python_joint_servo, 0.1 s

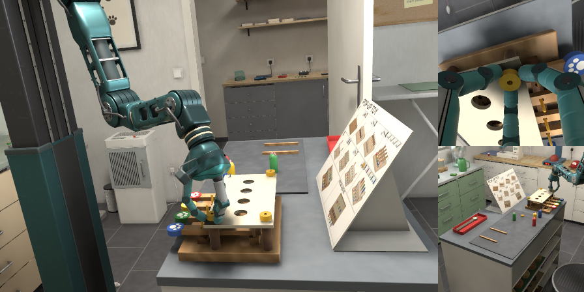R joints 35 15 88 -9 -63 -167, 441 -273 112, 0 0 -100, -68 73 0, 24, tips 0 -21 152, 17 10 152, -17 10 152. Torso joints 827. Base. Camera 612 -959 466, -19 94 -28, 98 17 -10
arm.servo_j([0.613, 0.257, 1.529, -0.149, -1.106, -2.920])
arm.gripper.move(0.024)
arm.move_thumb(0.000, -0.021, 0.152)
arm.move_index(0.017, 0.010, 0.152)
arm.move_middle(-0.017, 0.010, 0.152)
torso.move(0.827)
base.move(0.000, 0.000, 0.000)

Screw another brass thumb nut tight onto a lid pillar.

arm.servo_j([0.604, 0.258, 1.526, -0.195, -1.113, -2.835])
arm.gripper.move(0.008)
arm.move_thumb(0.000, -0.018, 0.151)
arm.move_index(0.013, 0.007, 0.150)
arm.move_middle(-0.013, 0.008, 0.150)
